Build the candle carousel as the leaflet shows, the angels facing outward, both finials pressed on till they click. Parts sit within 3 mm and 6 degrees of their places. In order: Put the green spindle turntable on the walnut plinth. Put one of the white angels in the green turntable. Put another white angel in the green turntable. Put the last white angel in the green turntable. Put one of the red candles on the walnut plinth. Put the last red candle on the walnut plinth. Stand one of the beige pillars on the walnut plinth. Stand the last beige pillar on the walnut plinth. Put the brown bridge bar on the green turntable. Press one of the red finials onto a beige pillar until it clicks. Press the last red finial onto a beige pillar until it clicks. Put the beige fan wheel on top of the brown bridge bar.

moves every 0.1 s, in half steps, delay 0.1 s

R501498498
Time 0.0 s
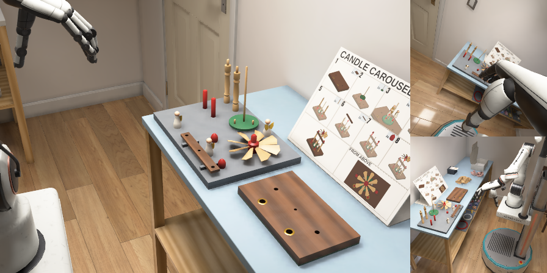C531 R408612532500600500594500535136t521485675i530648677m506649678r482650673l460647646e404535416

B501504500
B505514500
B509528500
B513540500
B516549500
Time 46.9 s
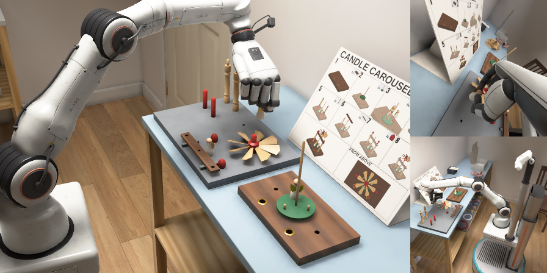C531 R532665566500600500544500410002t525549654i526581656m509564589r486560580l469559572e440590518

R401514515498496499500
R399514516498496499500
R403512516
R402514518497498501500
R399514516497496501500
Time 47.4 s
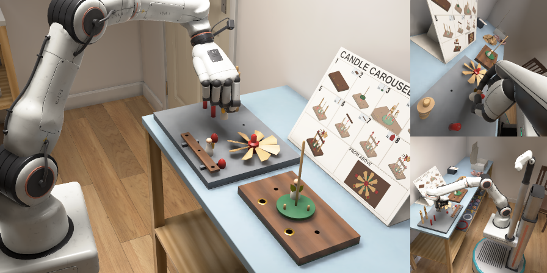C531 R505669571502600499547498412002t525549654i526581657m509564589r486560580l469559572e426581515

R400514517497496501500
R408512516
R415512514499498502500
R427512511499496502500
R444512508
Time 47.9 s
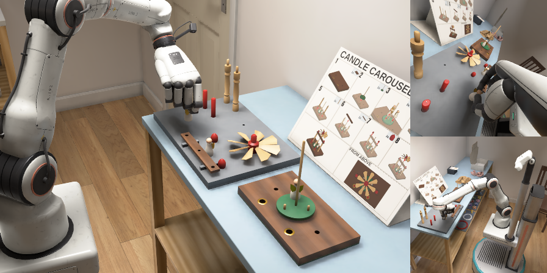C531 R480673575503600497550496414002t525549654i526581657m509564589r486560580l469559572e416578513

R467516505
R487518501
R496512498
hold
R501498498
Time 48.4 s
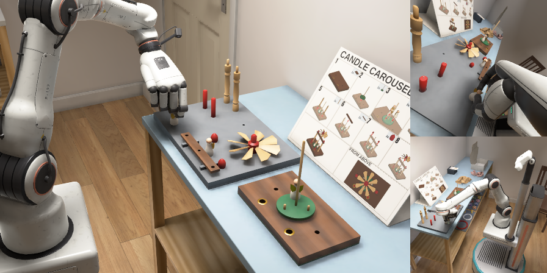C531 R474677577503600497551496414002t525549654i526581657m509564589r486560580l469559572e415578514

hold
hold
hold
R499502497
R499506497
R499506497
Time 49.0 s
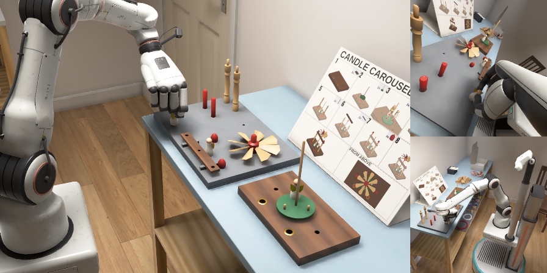C531 R474678577502600497551496414002t525549654i526581657m509564589r486560580l469559572e415578514

R501504498
hold
hold
hold
Rt500503499i500497499
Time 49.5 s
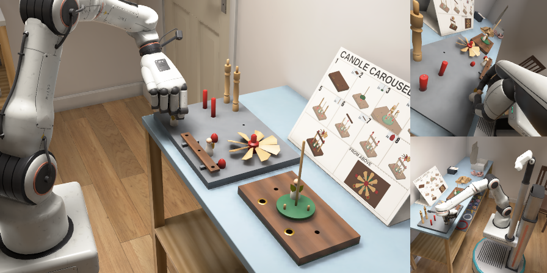C531 R474679577502600497551496414002t524548654i526580656m509563589r486560580l469559572e415579515

Rt500500499i500500501
Rt500499500i500501500
Rt500498500i500502500
Ri500502499
Rt501497500i500503500
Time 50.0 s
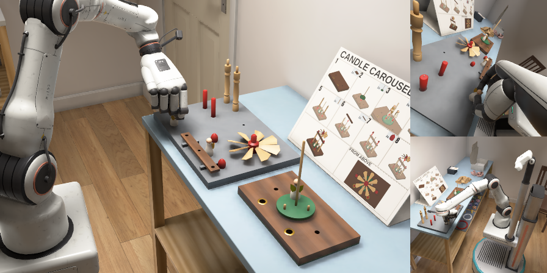C531 R474679577502600497551496414005t524546655i526582656m509564589r486560580l469559572e415579515

Rt500492500i499510500m500499506r500500504l501498503
Rt499488501i498515500m500498510r500498505l501496505
Rt499492501m500498510r500496506l500499506
Rt500497500m500500508r500498507l500499504
Rm500501506r500499506
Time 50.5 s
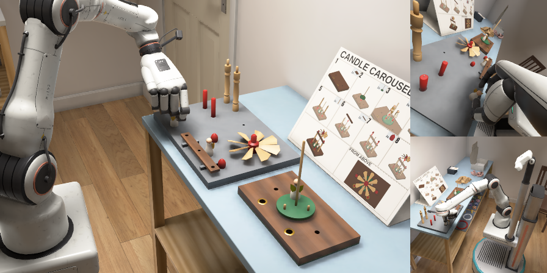C531 R474679577502600497551496414023t524535655i524597656m509561600r486557586l469557578e415579515

Rr500500506l501500502
Rr500500503l501501504
Rr500500503l501500502
Rm500500501l500500502
Rl500499502
